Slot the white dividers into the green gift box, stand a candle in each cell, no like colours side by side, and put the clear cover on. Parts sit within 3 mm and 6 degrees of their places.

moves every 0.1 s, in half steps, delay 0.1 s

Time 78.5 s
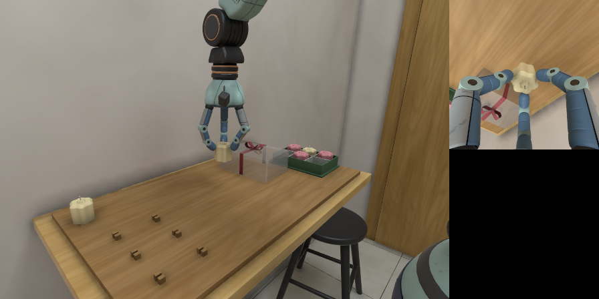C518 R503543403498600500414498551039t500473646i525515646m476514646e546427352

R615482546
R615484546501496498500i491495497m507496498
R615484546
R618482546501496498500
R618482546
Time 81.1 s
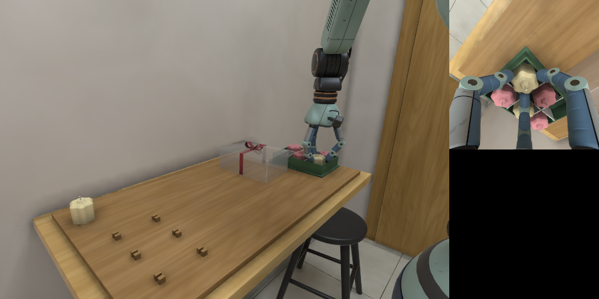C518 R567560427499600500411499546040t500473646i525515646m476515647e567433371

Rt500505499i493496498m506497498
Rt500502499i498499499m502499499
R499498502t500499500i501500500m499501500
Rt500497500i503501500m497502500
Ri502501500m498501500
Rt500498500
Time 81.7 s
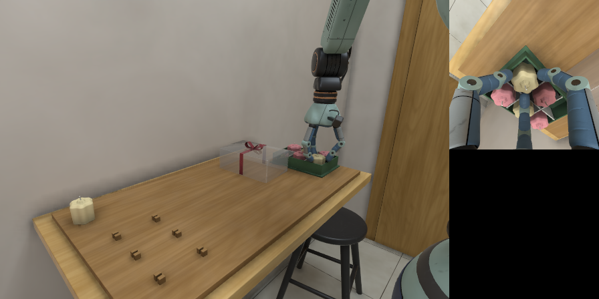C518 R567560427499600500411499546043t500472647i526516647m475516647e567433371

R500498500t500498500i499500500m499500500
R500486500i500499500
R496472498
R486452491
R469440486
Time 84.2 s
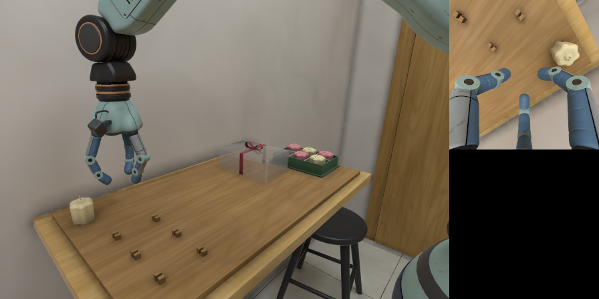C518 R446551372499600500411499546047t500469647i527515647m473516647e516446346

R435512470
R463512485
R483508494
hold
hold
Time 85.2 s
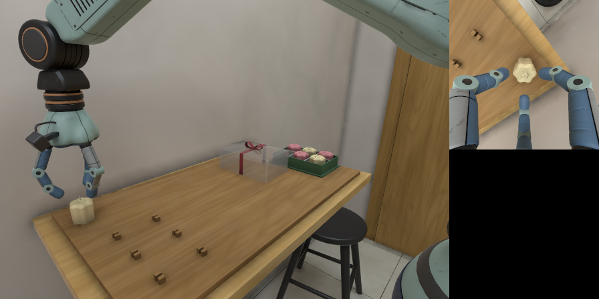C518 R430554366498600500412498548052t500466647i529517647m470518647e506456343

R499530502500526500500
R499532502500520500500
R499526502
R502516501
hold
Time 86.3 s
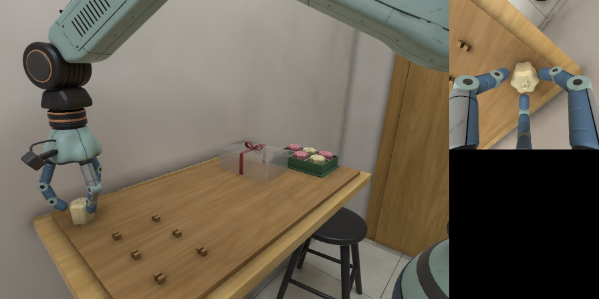C518 R430561366498600501421498561047t500468647i527516647m473516647e505460344

Rt500505500i495497500m505497500
Rt500499500i500499500m505497500
Rt500503499i496497498m504498498
Rt500507497i491495496m507496496
R500498500t500506498i492496497m505497497
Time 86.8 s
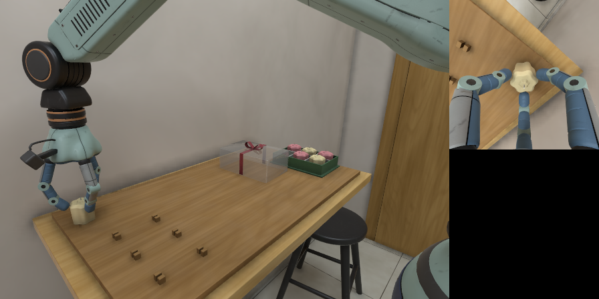C518 R430561366498600501421498561041t500470647i525514647m477513647e505460343

R500488500
R502474501t500506498m506496498
R505454503500502500500i492495497m507496497
R513440510500504500500t500507498i491494497m508495497
R537438526500512500500
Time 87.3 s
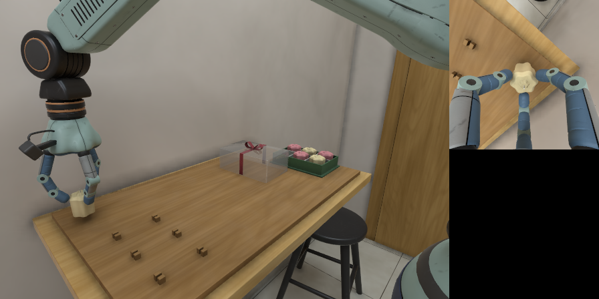C518 R431556366498600501421498561039t500472646i524514647m477513646e506457343

R562448542500520500500
R585466559500526500500
R601482568498532499500
R604488570498534499500
R605488573501532498500
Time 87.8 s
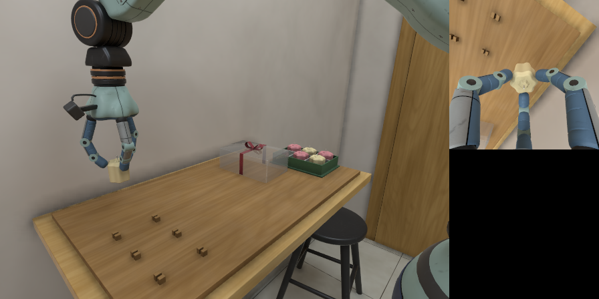C518 R449544379497600501435498576039t500472646i524514647m477513646e520442347

R606488571501532498500
R606488571501534498500
R606488571501534498500
R604488570499532497500
R606488571498532499500
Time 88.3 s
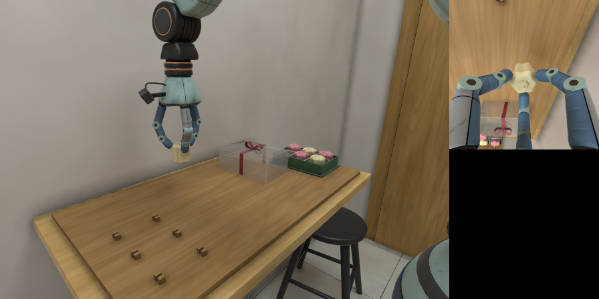C518 R478541398498600501462498593039t500472646i524514647m477513646e536432352

R605488573500532500500
R605490573501534498500
R606490571501534498500
R606490571501534498500
R606488571501532498500
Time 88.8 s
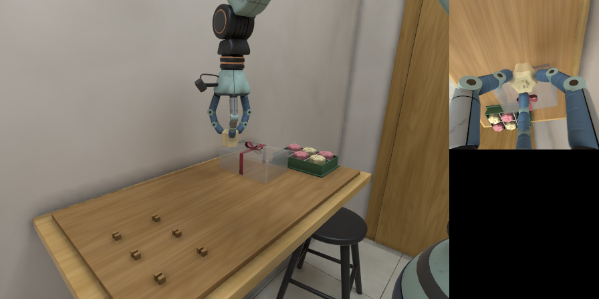C518 R508538418498600501493499600039t500472646i524514647m477513646e548429357

R606488571501532498500
R608490572501534498500
R605494573501534498500
R601502568501532498500
R576530550501524498500
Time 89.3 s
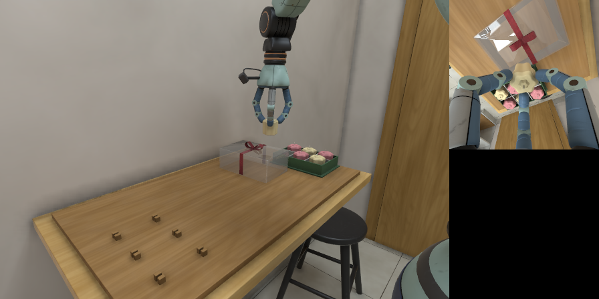C518 R537536438499600502524499597039t500472646i524514647m477513646e558430365

R548554531501514498500
R520550514501506498500i492493497m508497498
R505532503
R501518498
R498508499
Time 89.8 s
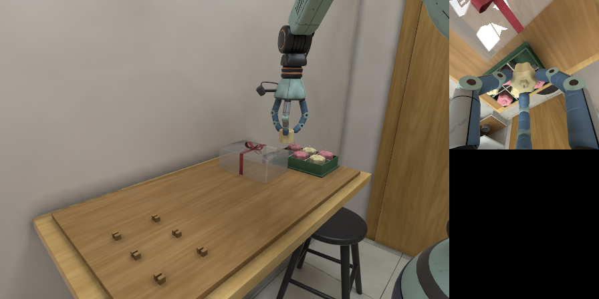C518 R549545445499600501537499593039t500472646i525514647m477514646e561436374

hold
Ri491494496m507495497
hold
hold
R503518499502502501500
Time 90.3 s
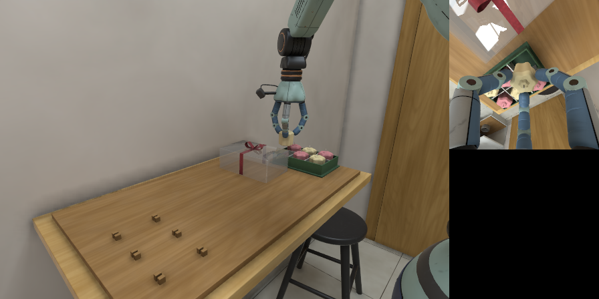C518 R549547445500600502536498593039t500471647i524513647m477513646e561437374

R504538500502504501500
R502550501
R500554500499502502500
R500542500
R501526498
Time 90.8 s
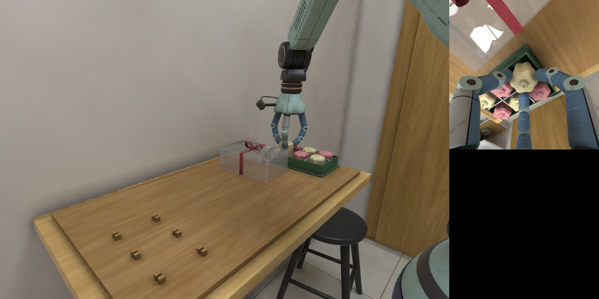C518 R549557446499600502538498592039t500471647i524513646m477513646e560441378

R501512498
R500504500
hold
Ri491495497m506495498
Rt500506498i493496498m505497498
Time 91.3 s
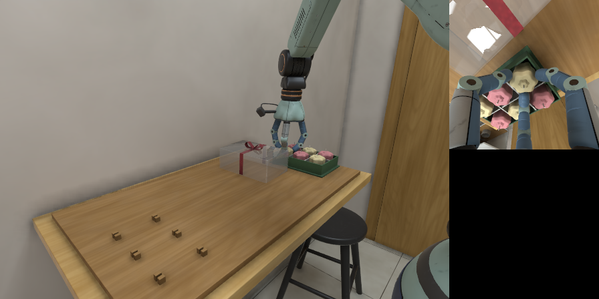C518 R549560446498600502539499592039t500471647i524513646m477513646e560442380

Rt500502499i498499499m502499499
R500498500t500499500i501500500m499501500
Rt500497500i503501500m498502500
Rm498501500
hold
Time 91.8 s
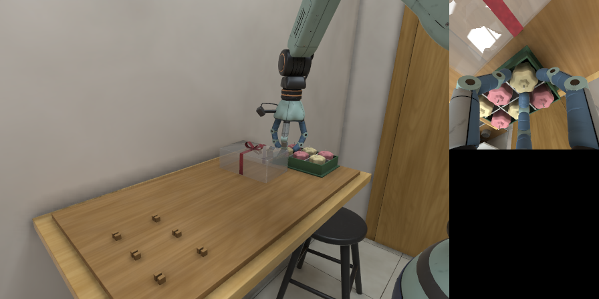C518 R549560446498600502539498592043t500470647i526515647m475514647e560442379

R500498500m498501500
R500488500
R500476500i500501500
R498458499
R497446497500494500500
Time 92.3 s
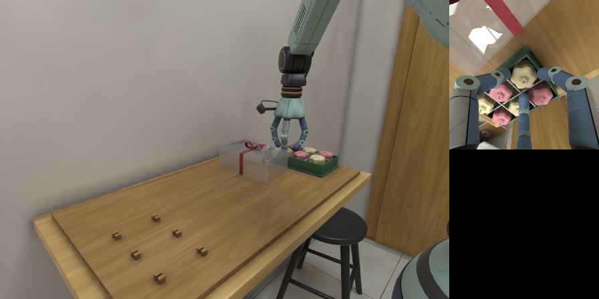C518 R549557446498600502539498592047t500468647i527515647m473515647e560441378

R488448479500478500500
R476460460500462500500
R470488446500454500500
R469512444498454499500
R475520458498470499500
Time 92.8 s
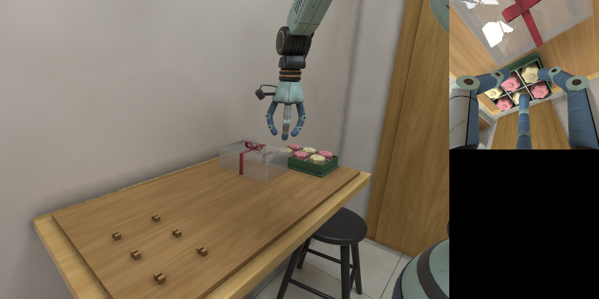C518 R545547438498600503515498599047t500468647i527516647m473515647e560433369

R486516474500486500500
R493510486
hold
hold
hold
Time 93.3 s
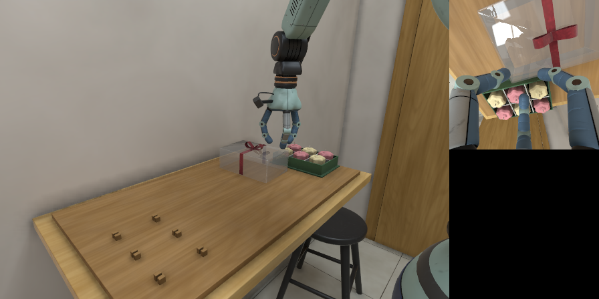C518 R541550431498600502500498600047t500468647i527516647m473515647e558432367

R499486502500498500500t500488500i510506500m490506500
R497470501500492500500t500477500i521512500m479512500
R486462498500474500500t500468500i529516500m471517500
R473468496500452500500t500465500i532518500m468519500
R463490498500434500500t500475500i525514499m475515499
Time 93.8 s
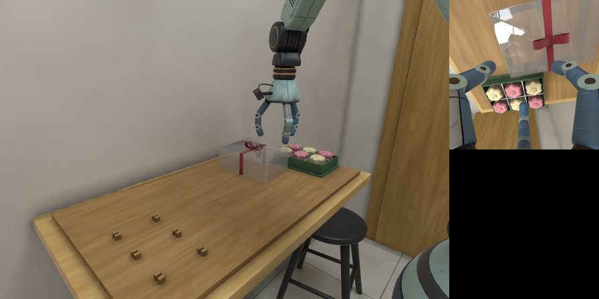C518 R539544431498600502485498599103t500440647i551529648m449529648e558430364

R460512497501424498500t500486500
R458524496499428497500t500493499
R458524496500440500500t500496499
R464522497500458500500t500499499
R475518497500478500500
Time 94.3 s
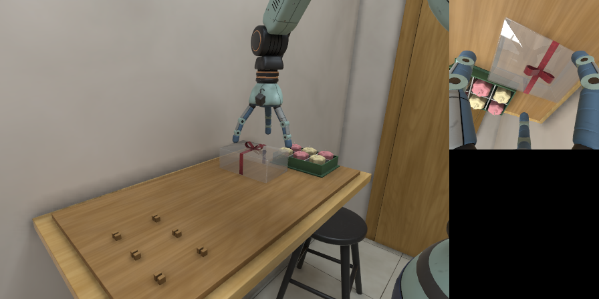C518 R528548430499600501430498572142t500417647i571541647m429541647e554432366

R486510498500490500500
hold
hold
hold
hold
R499518497
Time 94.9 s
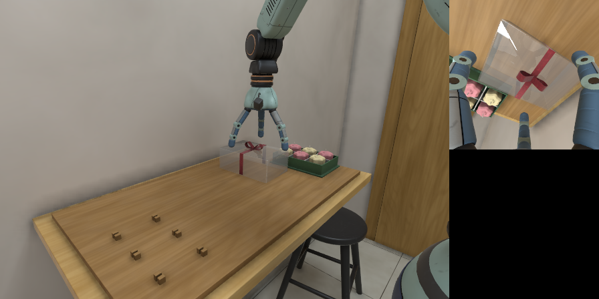C518 R525550429499600501425499567142t500418646i571541647m429541647e552434367

R500534496
R500540496
R499534497
R501522498
hold
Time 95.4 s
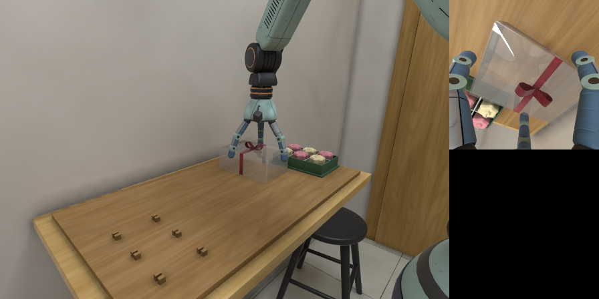C518 R525558429499600501425499567142t500418646i571541647m429541647e550437370

R500500500
hold
Rt500506500i496498500m504497500
hold
R500498500t500505500i496498500m504498500
Rt500504500i496498500m504498500
Ri496498500m504498500
Rt500500501i499500500m501500500
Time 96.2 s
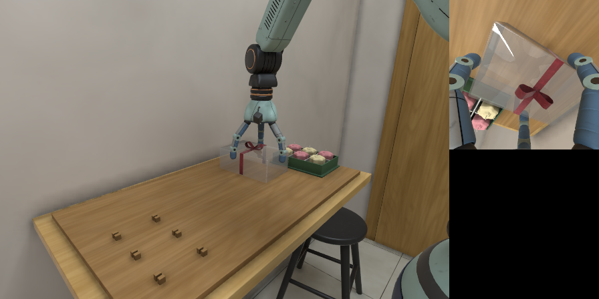C518 R525558429499600501425499567134t500425646i565538647m435538647e550437370

Rt500502502i495497502m505497502
Rt500505502i492495503m508495503
R500498500
R500488500t500506501i492496502m508496502
R500474500
R500456500t500505501
R504442502
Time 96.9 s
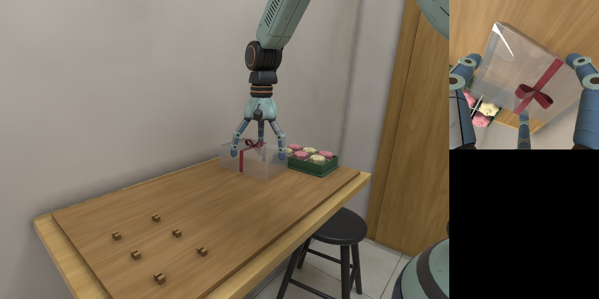C518 R525555429499600501425499567132t500426647i564537647m436537647e551436369

R515434505
R535434510
R569454517500502500500
R599472524500504500500
R617486528500506500500
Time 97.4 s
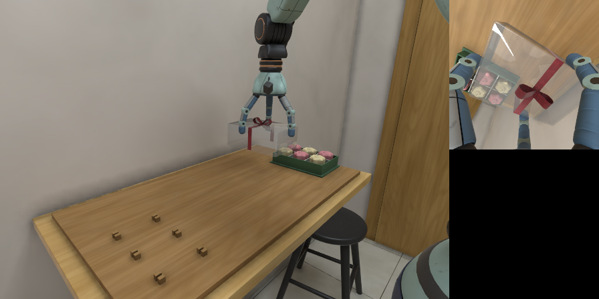C518 R533540431499600501426498567132t500426647i564537647m436537647e557429363

R622496527
R607506525500504500500
R587514521
R554520512
R524520505501502498500
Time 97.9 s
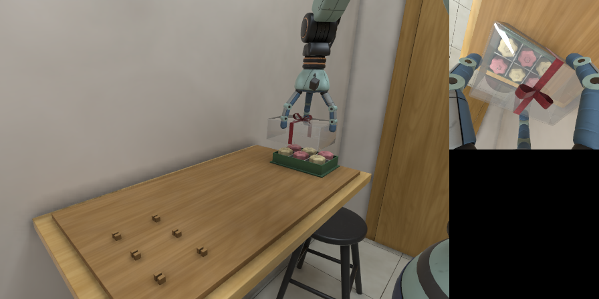C518 R563539437498600501428498570132t500426647i564537647m436537647e567429366

R506514501
R502508501
hold
hold
hold
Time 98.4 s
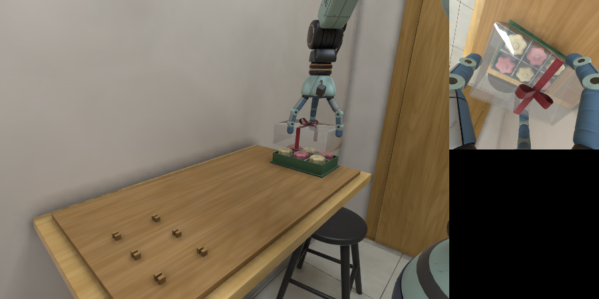C518 R566543438499600501429498570132t500426647i564537647m436537647e568430368

R497506501498500499500
R497514501494498499500
R497518505491498500500
R498520508490500502500
R501518507493500501500
R501514503497500501500
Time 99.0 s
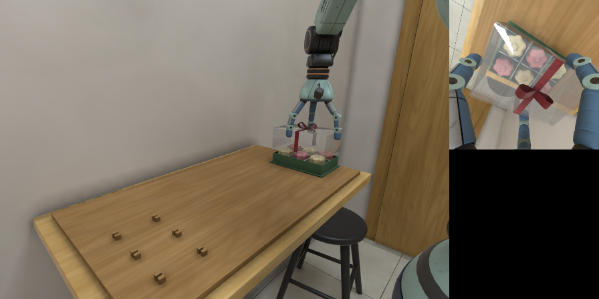C518 R565546439499600495429502570132t500426647i564537647m436537647e568434373

R500510500
R501508498
R500504496
R500502491
R500504491505500498500
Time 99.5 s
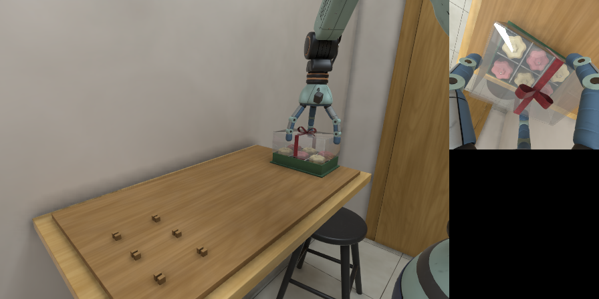C518 R566549439498600494429503570132t500426647i564537647m436537647e568435374

R500510491510500498500
R499512493510500498500
R498514495507500499500t500504501i492495502m508495502
R498518499
R500520500
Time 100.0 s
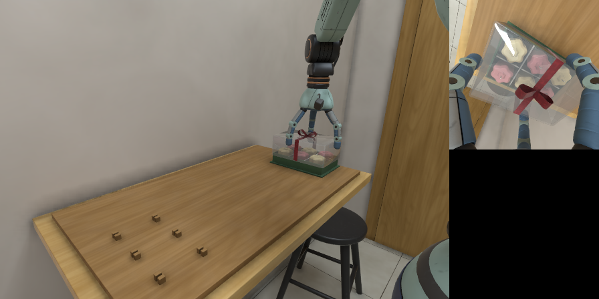C518 R565552437499600501429499570132t500426647i564537647m436537647e567433372

R501520503
R499518502
R500514500
R500510500
hold
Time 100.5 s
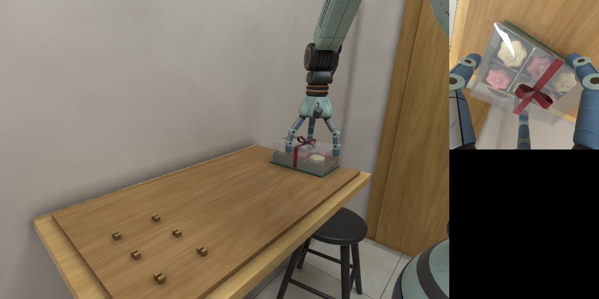C518 R565557438499600501429499570132t500426647i564536647m436536647e567436375

hold
Rt500502500i496498501m504498501
Rt500501500i500501500m500501500
Rt500498500i502501500m498501500
Rt500496500i503502500m497502500
R500502500t500494500i505503500m495503500
hold
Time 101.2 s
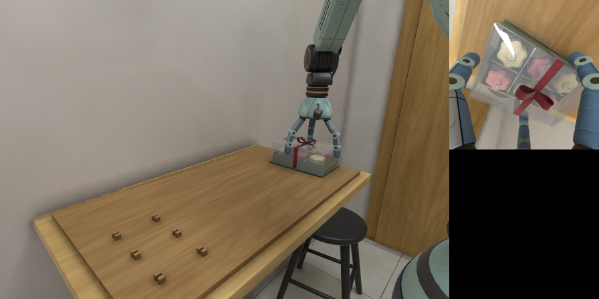C518 R565557438499600501429499570140t500422647i568538647m432538647e567436375

Ri502502500m498502500
Rt500499500
R500492500
R500482500
R500464500502500501500
R501442498504500502500
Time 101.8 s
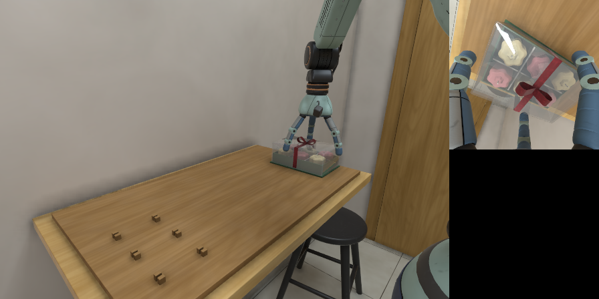C518 R565555438499600501429499570142t500418647i571541647m429541647e567435374

R503426488513500501500
R504418471529500504500
R506416459543500507500
R507418452549500507500
R508428453549500507500
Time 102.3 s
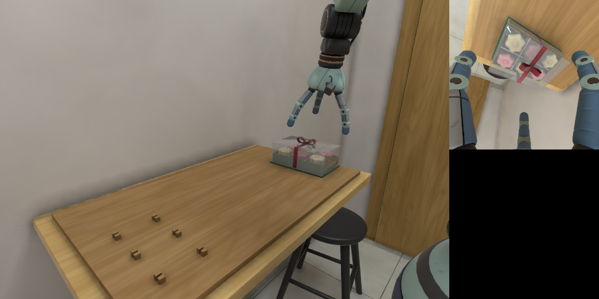C518 R566534432495596526429478567142t500418647i571541647m429541647e569421353

R508438459543500507500
R506452468533502504500
R506468478522502504500
R503484488513500501500
R501494498
